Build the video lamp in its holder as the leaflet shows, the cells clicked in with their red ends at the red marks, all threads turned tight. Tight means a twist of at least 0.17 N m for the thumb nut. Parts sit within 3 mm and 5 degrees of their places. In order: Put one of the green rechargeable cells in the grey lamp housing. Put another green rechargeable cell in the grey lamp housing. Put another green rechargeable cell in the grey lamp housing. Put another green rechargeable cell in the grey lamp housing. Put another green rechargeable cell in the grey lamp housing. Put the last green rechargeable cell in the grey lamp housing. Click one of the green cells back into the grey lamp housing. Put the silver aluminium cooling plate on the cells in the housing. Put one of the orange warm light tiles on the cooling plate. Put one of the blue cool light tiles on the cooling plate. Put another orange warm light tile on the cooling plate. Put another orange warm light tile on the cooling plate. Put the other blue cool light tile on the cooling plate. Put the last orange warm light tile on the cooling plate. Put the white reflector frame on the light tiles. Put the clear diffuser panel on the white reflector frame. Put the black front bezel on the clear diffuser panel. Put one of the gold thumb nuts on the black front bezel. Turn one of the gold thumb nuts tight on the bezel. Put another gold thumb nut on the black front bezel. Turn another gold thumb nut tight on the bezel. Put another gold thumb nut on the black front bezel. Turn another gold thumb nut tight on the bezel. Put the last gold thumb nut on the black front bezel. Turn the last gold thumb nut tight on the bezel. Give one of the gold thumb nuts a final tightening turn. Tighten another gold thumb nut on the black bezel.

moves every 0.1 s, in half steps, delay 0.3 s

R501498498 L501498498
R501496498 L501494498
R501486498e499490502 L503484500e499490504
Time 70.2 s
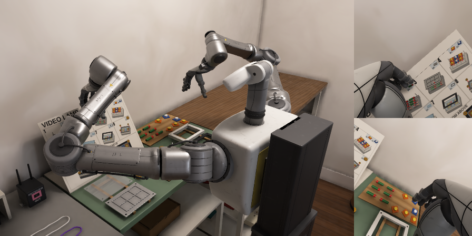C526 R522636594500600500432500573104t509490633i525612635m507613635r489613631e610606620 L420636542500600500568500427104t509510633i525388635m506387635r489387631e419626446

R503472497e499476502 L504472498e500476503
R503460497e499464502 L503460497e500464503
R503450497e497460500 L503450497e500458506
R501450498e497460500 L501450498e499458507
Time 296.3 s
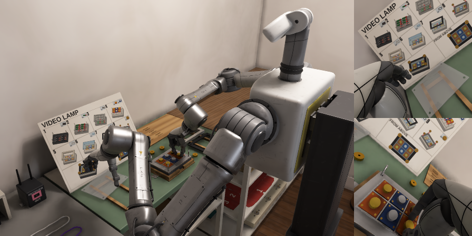C526 R503692551510600502424506564009t515531634i517564636m507548568r489547560e566625605 L436675487500600500577500436104t508520627i525377629m507378630r488377625e484666398

R507504501499500510500t502518495
Rt502518495
Rt502518495
Rt502518495
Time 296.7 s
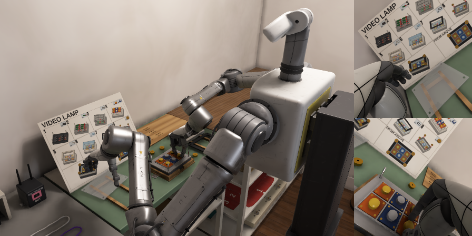C526 R503692551500600501423499564009t515531634i517564636m507548568r489547560e570626607 L436675487500600500577500436104t508520627i525377629m507378630r488377625e484666398

Rt502518495
Rt501516495i502486494m500500501r500499501
R503500500t500507498i500497498m500499505r500498504
Rt499497499i499508499m499499510r500499506
Rt499493500i499512500m499500507r500497508
R502492501t498492501i499512501m500500503r500498507
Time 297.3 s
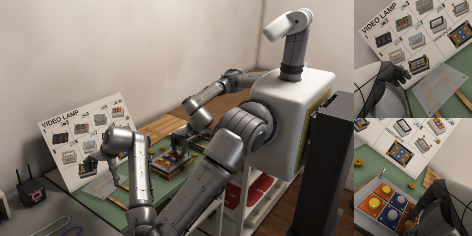C526 R503692551499600501423499564009t515531634i517565635m507548568r489546561e570626607 L436675487500600500577500436104t508520627i525377629m507378630r488377625e484666398

R502480501t499493501i500509501m500500502r500499505
R502462501t500498500i500508501m500500502
R503446503i499507501m500500502
R503442500i499501500m500500502
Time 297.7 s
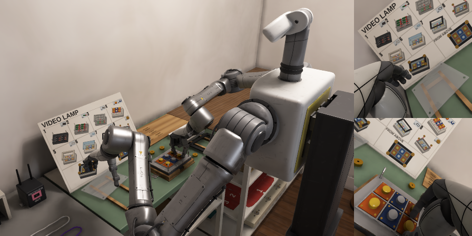C526 R503691551499600501423499564019t514525634i517572635m507547576r489543570e570625607 L436675487500600500577500436104t508520627i525377629m507378630r488377625e484666398

R503454500i500498500m500500502
R503470500
hold
R503496500
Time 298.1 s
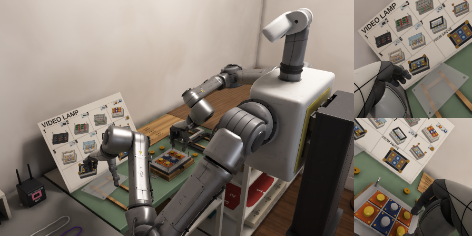C526 R503681551499600501423499564023t514524634i516579636m507547579r489544571e568619608 L436675487500600500577500436104t508520627i525377629m507378630r488377625e484666398

hold
hold
Rt500498501i500503500m500500501
Rt497484502i500521498m499503509r500500506
Rt494463497i501544490m498527534r498510529
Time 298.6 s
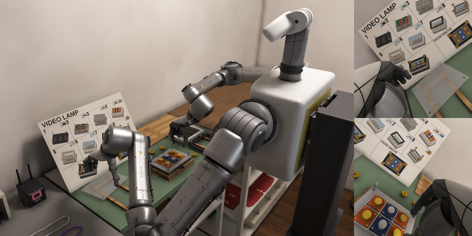C526 R503679551499600501423499564022t514524634i517578636m507547580r489544571e568618608 L436675487500600500577500436104t508520627i525377629m507378630r488377625e484666398

Rt493451487i506553480m498569538r496549548
Rt495456481i508542479m501583521r498590531
Rt497473484i506522485r500580508
Rm502527493r503544491
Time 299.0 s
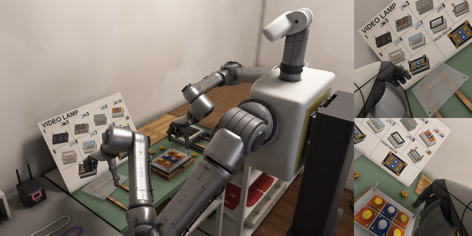C526 R503679551499600501423499564093t509489632i518620627m505575616r487556605e568618608 L436675487500600500577500436104t508520627i525377629m507378630r488377625e484666398

Ri501502498m500513493r502518491
Rr501510494
Rt500496495m500505497
hold
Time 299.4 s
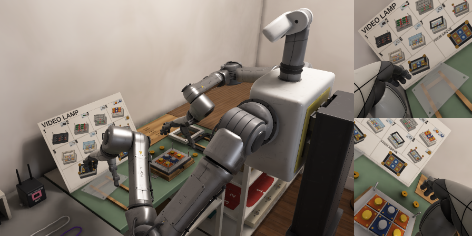C526 R503679551499600501423499564104t506464619i524642612m507638615r488637613e568618608 L436675487500600500577500436104t508520627i525377629m507378630r488377625e484666398

Rt500500499i500499501m500499501r500498501
R505498507t500502501i500495504m500495504r501494505
R506498518t501506504i500492507m500492507r501491508
R511502549t501508508i500490509m500490509r500490509e548498527
R519506586t501511510i500490510m500490510r500490509
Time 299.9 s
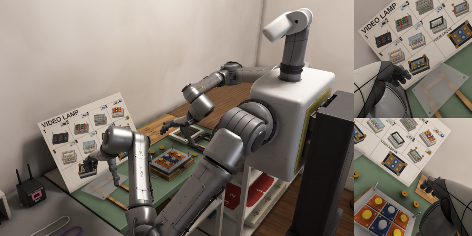C526 R503679551499600501423499564104t506461615i525642612m506642613r488642609e568618609 L436675487500600500577500436104t508520627i525377629m507378630r488377625e484666398

R525516620t501511507i500489509m500489509r500489509
R528522638t501511505i500489508m500489508r500490507
R530530645t501509503i500494504m500495504r500495503
R530532645t500503502i500499500m500500499r500497502
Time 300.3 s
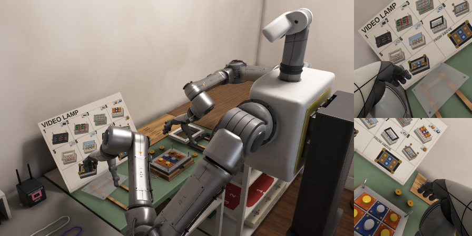C526 R505680564500600501423499564104t507472625i525630624m506630624r489630621e583615616 L436675487500600500577500436104t508520627i525377629m507378630r488377625e484666398

R527532635500502500500t499496499i500497501m500499500
R523528616t499492496i500498501m500498501
R517520579t500498498
R509510542t500503499m500499501
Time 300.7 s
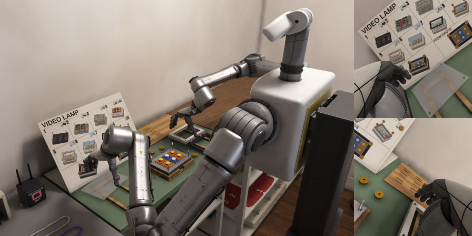C526 R511687595500600501423500564104t508481629i525622629m506623629r489622626e604610622 L436675487500600500577500436104t508520627i525377629m507378630r488377625e484666398

R503504515500500500500t501504501
R502500501t501504502
Rt500505502i500497502m500498501
Rt500502500i500501500m500500501
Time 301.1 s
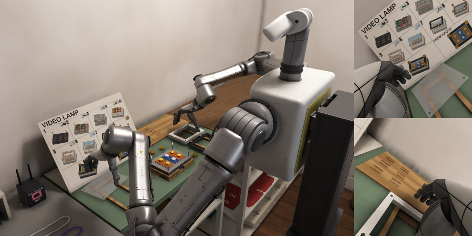C526 R513691610500600500424500565104t508479627i525620630m506621630r489621627e610609623 L436675487500600500577500436104t508520627i525377629m507378630r488377625e484666398

Ri500501500
Rt500499500
hold
R501498496
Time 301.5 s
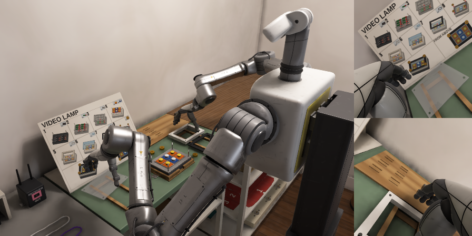C526 R513691610500600500424500565104t508483628i525620630m506621631r489621627e610609623 L436675487500600500577500436104t508520627i525377629m507378630r488377625e484666398

hold
hold
hold
R501506498t500501500i500498500m500498500r500498501
R500514500t500506502i500496502m500496501
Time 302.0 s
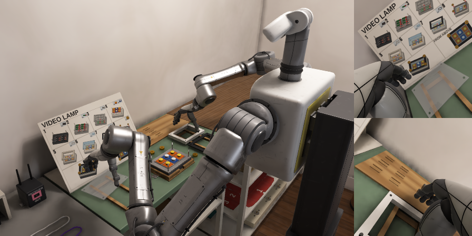C526 R513691609500600500424500565104t508482629i525621630m506621631r489621627e610609623 L436675487500600500577500436104t508520627i525377629m507378630r488377625e484666398

R502526501t500501501i500498501m500498501r500499501
R503532503502502501500t500503501m500499500
R503528500t500509502i500496501m500497500
R501518498t500499500i500501500m500501500
R499510502m500501500r500499500
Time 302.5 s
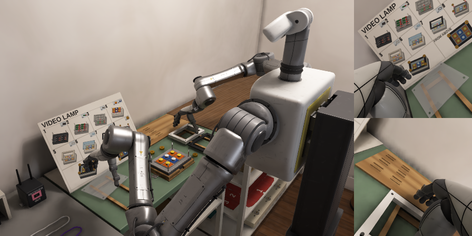C526 R513695610500600500424500565104t508485630i525618632m506618632r489620628e609612622 L436675487500600500577500436104t508520627i525377629m507378630r488377625e484666398

R497508503t499495499m500501500
R496504505t500498499
R497502503
R500500500t500501500
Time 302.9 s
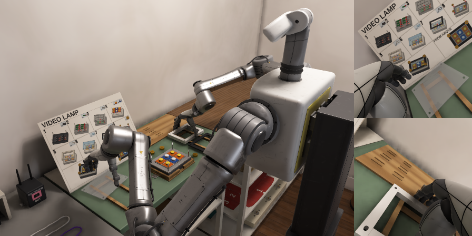C526 R513699610500600501424499565104t508485630i525619632m506619632r489619628e608614622 L436675487500600500577500436104t508520627i525377629m507378630r488377625e484666398

hold
hold
Rt500503502i500495503m500497502r500497502
Rt501505503i500494503m500495503r500496503
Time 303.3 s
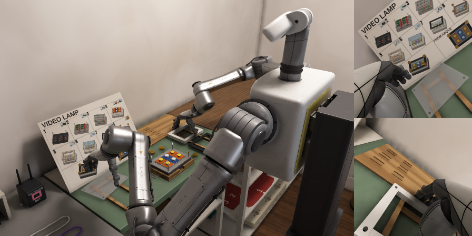C526 R512700611500600501424499565104t508484630i525619632m506619632r489619628e608615622 L436675487500600500577500436104t508520627i525377629m507378630r488377625e484666398

Rr500496503
Rt500507502i500494502m500500499r500494502
Rt500516503i500491503m500499499
Rt500521503i499488503m500497499
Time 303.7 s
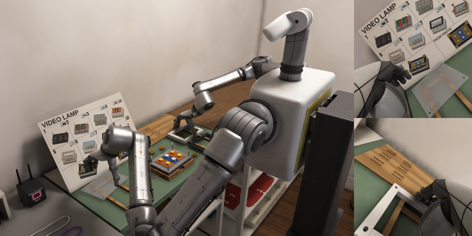C526 R512699611500600501424499565104t508484631i525617633m506615634r489615631e608615622 L436675487500600500577500436104t508520627i525377629m507378630r488377625e484666398

Rt500522503i499488503m500496500
R501498498t500520503i499487503
R501490498t499518503i499486504m500494501
R501480498t499517503
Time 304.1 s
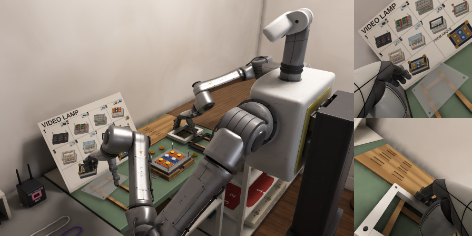C526 R512699611500600501424499565104t509488631i525617633m506616633r489615630e608615622 L436675487500600500577500436104t508520627i525377629m507378630r488377625e484666398

R503478500t499517503
R503486500t499518503m500495501
Rt499518503
Rt499518503
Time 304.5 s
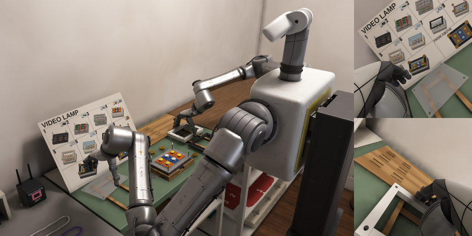C526 R512697610500600501424499565104t508487631i525616633m506615633r489615630e608613622 L436675487500600500577500436104t508520627i525377629m507378630r488377625e484666398

Rt499518503r500495501
Rt499518503
R501496498t499518503
R501482498t498518503
R501464496t498518503
R498438477t498518503
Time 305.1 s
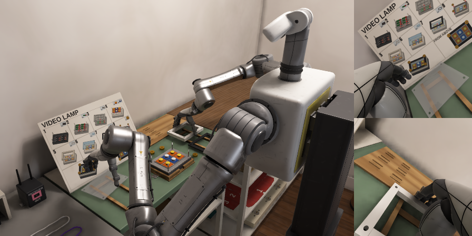C526 R512696611500600501424499565104t508487631i525616633m506616633r489615630e608613622 L436675487500600500577500436104t508520627i525377629m507378630r488377625e484666398

R493422452t498518503
R483430415t498518503
R475452380498498499500t498518503
R469476356t498518503
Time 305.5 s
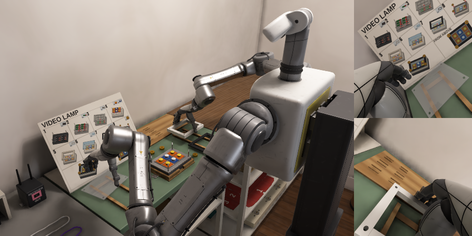C526 R512687608499600501424499565104t508487631i525616633m506615633r489615630e608607623 L436675487500600500577500436104t508520627i525377629m507378630r488377625e484666398

R467490347t498518503
R467498344t498518503i500487504
R470498349500498500500t498518503
R474498366t498517503
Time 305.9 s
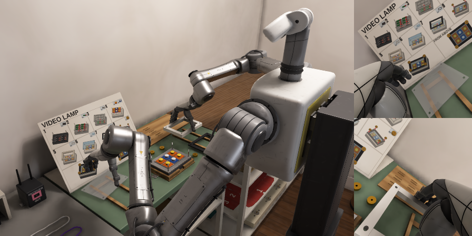C526 R506679582500600500424500565104t508487631i525616633m506615633r489615630e589610619 L436675487500600500577500436104t508520627i525377629m507378630r488377625e484666398

R481500390t497517503
R490510431t497517503m500495501e447528461
R496518465t497518503e477526478
R501514490t498518503
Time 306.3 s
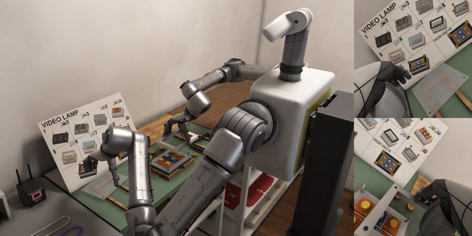C526 R500678552500600501423499564104t508487631i525616633m506615633r489615630e565617607 L435675487500600500577500436104t508520627i525377629m507378630r488377625e484666398

Rt498518502i499488503
Rt497518502
Rt497517502
Rt497515502i499486504m500494501r500493502
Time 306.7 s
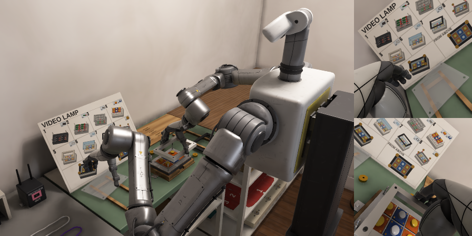C526 R499681545500600500423500564104t508487631i525616633m507615633r489615630e562620604 L436675487500600500577500436104t508520627i525377629m507378630r488377625e484666398

R503498500t497515502m500493501
R504498501t497515502
Rt497515502
Rt497515502
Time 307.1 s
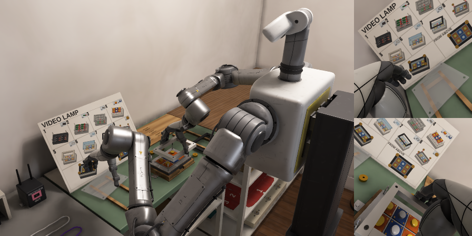C526 R499681545500600500423500564104t509488632i525617633m507616633r489616630e562620604 L436675487500600500577500436104t508520627i525377629m507378630r488377625e484666398

Rt497515502
Rt497515502
Rt497515502r500493502
R500498500t496515502
R496500499t496515502
R488502498t496515502r500492502
R483504496501500498500t496515502i499487504
R481506495t496515502
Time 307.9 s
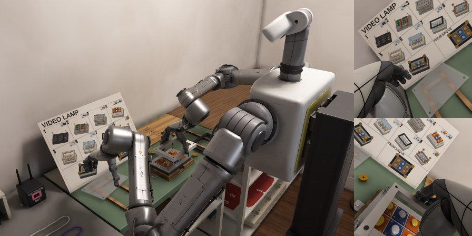C526 R498682545500600500423500564104t509488632i525617633m507616633r489615631e562620604 L436675487500600500577500436104t508520627i525377629m507378630r488377625e484666398

R485508496t496515502
R491506498502500501500t496515502
R498504499t496515502
R503504500t496515502
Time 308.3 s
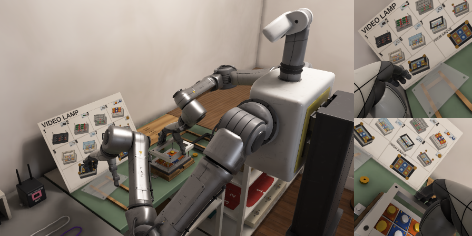C526 R494683544501600501423500564104t509488632i525617633m507615633r489615631e559621601 L436675487500600500577500436104t508520627i525377629m507378630r488377625e484666398

R504506501t496515502
R503506500t496515502
R503504500t496515502
R503502500t496515502
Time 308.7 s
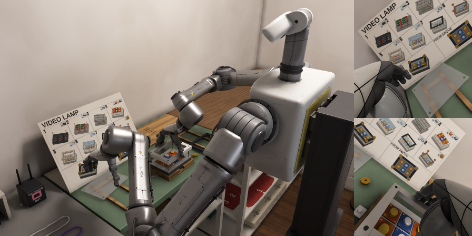C526 R493685544501600501423500564104t509488632i525617633m507615633r489615631e558621601 L436675487500600500577500436104t508520627i525377629m507378630r488377625e484666398

Rt496515502
Rt495515502
Rt495515502
Rt495515502
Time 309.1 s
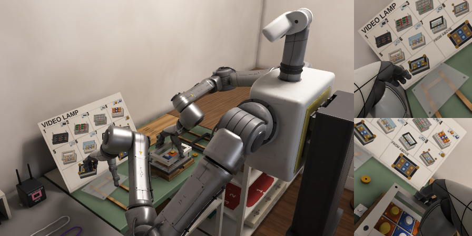C526 R493686544500600501423499564104t509488632i525617633m507615633r489615631e559622601 L436675487500600500577500436104t508520627i525377629m507378630r488377625e484666398

R503500500t495515502
Rt495515502
R503506500t495515502
R503514500t495515502
R503520500t495515502r500492502
R503520503t495515502
